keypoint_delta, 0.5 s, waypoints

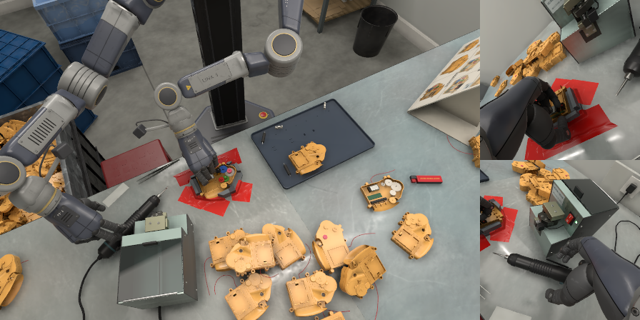R -338 656 235, 12 95 28, 73 10 -68, 60, tips 15 10 124, 23 84 125, 6 85 125, -10 40 66, -21 39 60. L -136 719 375, 10 99 -9, -47 13 87, 9, tips 17 -28 107, 18 -61 108, 6 -43 72, -10 -40 63, -22 -39 57. Base. Camera 738, -4 86 51, 100 4 0

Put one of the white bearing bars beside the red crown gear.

R500500500497500503503501497t500500500i501501500m500500500r500500500l500500500 L501481500503499492495501508t500492500i501510500m500499502r500500503l501500502 B500500500
